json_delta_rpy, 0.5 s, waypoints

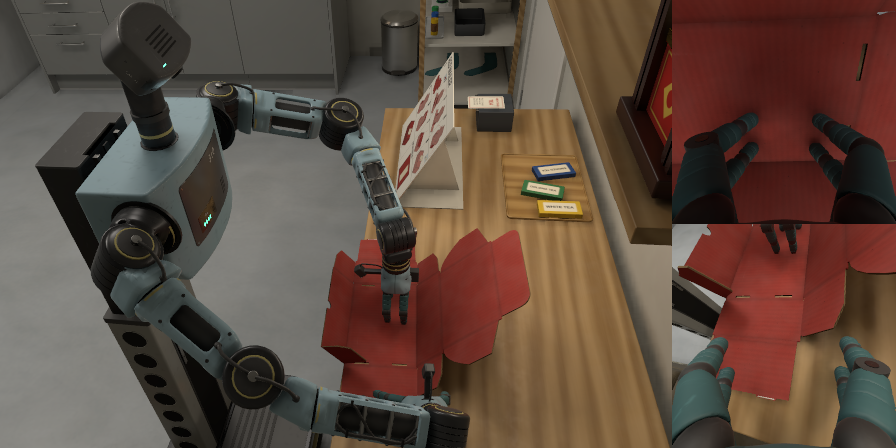R 525 -220 45, -26 62 -74, 96 19 -18, 112, tips 19 -66 131, 19 66 131, -19 66 131, -19 -66 131. L 475 46 17, 0 0 -100, -1 100 0, 55, tips 19 37 131, 19 -35 131, -19 -37 132, -19 37 131. Base. Camera 549 -808 1033, -17 73 -66, 98 16 -8

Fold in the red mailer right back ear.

{"right": {"position": {"x": -27.2, "y": 40.2, "z": -1.9}, "rotation": {"roll": 2.3, "pitch": -2.9, "yaw": -2.6}, "thumb": {"thumb_x": 0.0, "thumb_y": -0.2, "thumb_z": -0.1}, "index": {"index_x": 0.0, "index_y": -0.4, "index_z": -0.5}, "middle": {"middle_x": 0.0, "middle_y": -0.5, "middle_z": -0.5}, "ring": {"ring_x": 0.0, "ring_y": -0.3, "ring_z": -0.1}}, "left": {"position": {"x": -1.1, "y": 2.9, "z": -8.9}, "rotation": {"roll": 0.2, "pitch": -0.2, "yaw": 0.0}, "grip": 0.52, "thumb": {"thumb_x": 0.0, "thumb_y": 1.6, "thumb_z": 0.6}, "index": {"index_x": 0.0, "index_y": -1.4, "index_z": 0.0}, "middle": {"middle_x": 0.0, "middle_y": 0.2, "middle_z": -1.0}, "ring": {"ring_x": 0.0, "ring_y": 0.1, "ring_z": -0.1}}, "base": {"forward": 0.1, "left": -0.1, "turn_left": 0.0}}
